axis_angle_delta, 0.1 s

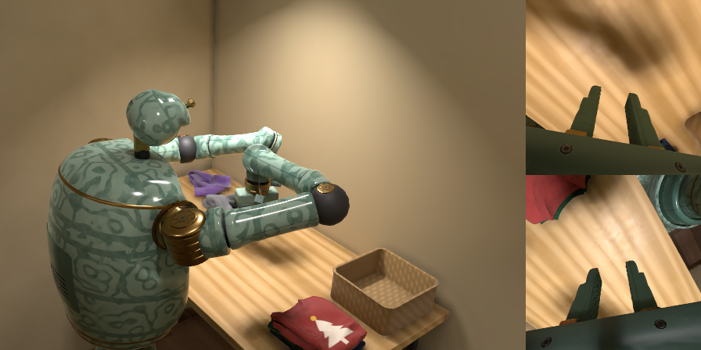R 353 -96 257, -2 1 -100, -95 33 2, 30. L 528 96 209, 0 0 -100, 64 -77 0, 30. Base. Camera -439 -1162 1041, 55 72 -42, 81 -58 6

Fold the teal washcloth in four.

right position: -0.1 0.0 0.0; rotation: 0.57 -0.82 -0.03 0.1
left position: -0.1 0.0 0.0; rotation: 0.67 -0.74 -0.05 0.1
base: -0.8 5.0 0.8
